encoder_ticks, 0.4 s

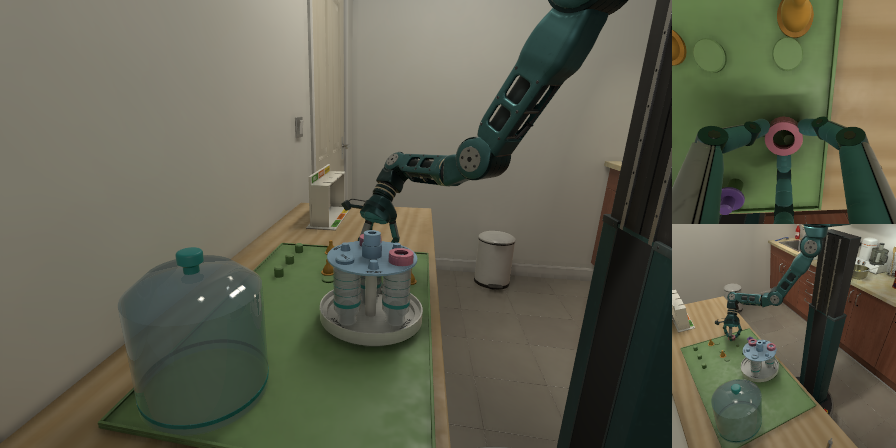R joints 47 23 63 42 -92 75, 429 -262 31, 9 -3 -100, -57 -82 -3, 39, tips 0 -28 152, 24 14 152, -25 14 152. Torso joints 836. Base. Camera 383 749 421, 14 -94 -30, -99 -15 -1
2588,2311,2768,2521,1006,2900,39,0,-28,152,24,14,152,-25,14,152,836,0,0,2048

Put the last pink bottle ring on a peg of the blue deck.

2530,2173,3086,2543,973,3009,24,0,-20,149,14,7,148,-15,8,148,836,0,0,2048
